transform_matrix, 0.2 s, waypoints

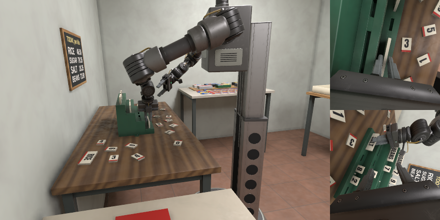R 403 -182 209, 52 73 -44, -1 52 85, 62. L 453 -17 69, 9 -34 -94, -97 -26 0, 15. Base. Camera 240 1108 419, 10 -96 -25, -100 -9 -4
right matrix: -0.851 -0.011 0.524 0.403 0.444 0.519 0.731 -0.182 -0.280 0.855 -0.437 0.209; gripper: 0.062
left matrix: 0.245 -0.965 0.094 0.453 -0.904 -0.262 -0.337 -0.017 0.350 -0.002 -0.937 0.069; gripper: 0.015
base: 0.000 0.000 0.000

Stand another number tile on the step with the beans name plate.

right matrix: -0.857 0.023 0.515 0.408 0.448 0.528 0.721 -0.204 -0.256 0.849 -0.463 0.205; gripper: 0.047
left matrix: 0.245 -0.965 0.094 0.453 -0.904 -0.262 -0.337 -0.017 0.350 -0.002 -0.937 0.086; gripper: 0.014
